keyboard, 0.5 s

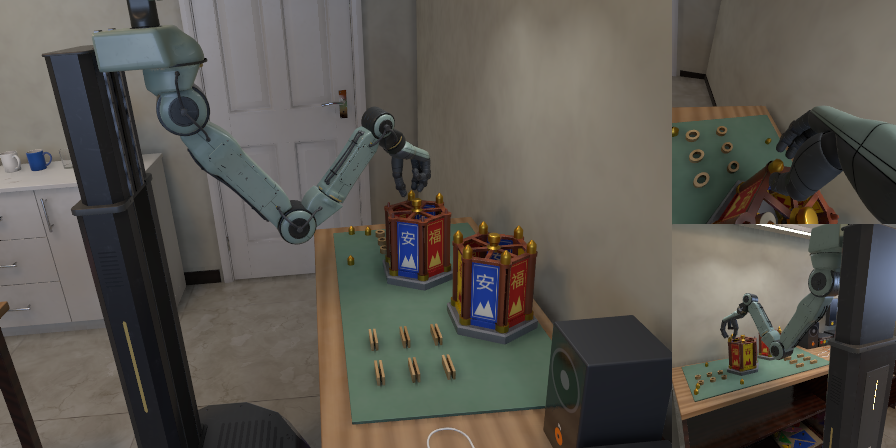R 183 531 1536, 4 100 4, 78 -6 63, 35, tips 20 29 148, 31 83 150, 8 83 150, -13 49 79. Base. Camera 774, -3 38 92, 100 7 0

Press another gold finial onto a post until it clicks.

> a23 r53 q1
